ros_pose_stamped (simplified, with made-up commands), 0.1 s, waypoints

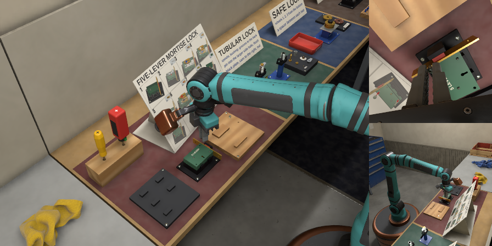R 648 68 86, 0 0 -100, -92 39 0, 8. Base. Camera 143 780 1014, 45 -55 -70, -79 -62 -3
pose: {position: {x: 0.6475, y: 0.0682, z: 0.0856}, orientation: {x: 0.552, y: -0.834, z: 0.000, w: 0.003}}
gripper: {position: 0.0077}
base: {forward: 0.0000, left: 0.0000, turn_left: 0.000}

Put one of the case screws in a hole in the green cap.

pose: {position: {x: 0.6498, y: 0.0864, z: 0.0783}, orientation: {x: 0.558, y: -0.830, z: -0.001, w: 0.002}}
gripper: {position: 0.0070}
base: {forward: 0.0007, left: 0.0003, turn_left: 0.000}
